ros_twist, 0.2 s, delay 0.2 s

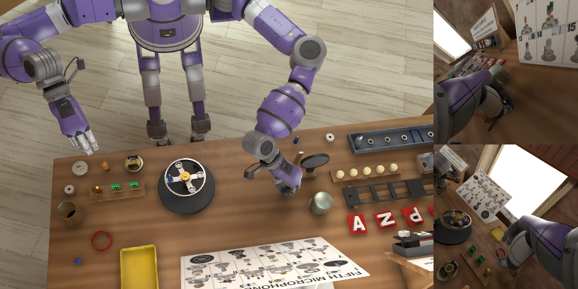R 468 -245 243, 20 7 -98, 92 33 21, 36, tips 15 21 124, 24 72 125, 6 72 125, -10 40 66. L 602 289 36, 1 3 -100, -50 -86 -4, 5, tips 14 -37 124, 24 -58 126, 6 -55 125, -10 -40 62. Base. Camera 988 -13 1147, -45 10 -89, 16 99 3

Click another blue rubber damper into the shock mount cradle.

right_twist: {linear: {x: 0.000, y: 0.000, z: 0.000}, angular: {x: 0.00, y: 0.00, z: 0.00}}
right_gripper: {position: 0.036}
right_thumb: {thumb_x: 0.000, thumb_y: 0.000, thumb_z: 0.000}
right_index: {index_x: 0.000, index_y: 0.000, index_z: 0.000}
right_middle: {middle_x: 0.000, middle_y: 0.000, middle_z: 0.000}
right_ring: {ring_x: 0.000, ring_y: 0.000, ring_z: 0.000}
left_twist: {linear: {x: -0.059, y: -0.219, z: 0.124}, angular: {x: -0.01, y: -0.01, z: -0.26}}
left_gripper: {position: 0.000}
left_thumb: {thumb_x: 0.000, thumb_y: 0.000, thumb_z: 0.000}
left_index: {index_x: 0.000, index_y: 0.000, index_z: 0.000}
left_middle: {middle_x: 0.000, middle_y: 0.000, middle_z: 0.000}
left_ring: {ring_x: 0.000, ring_y: -0.005, ring_z: -0.008}
cmd_vel: {linear: {x: 0.000, y: 0.000}, angular: {z: 0.00}}
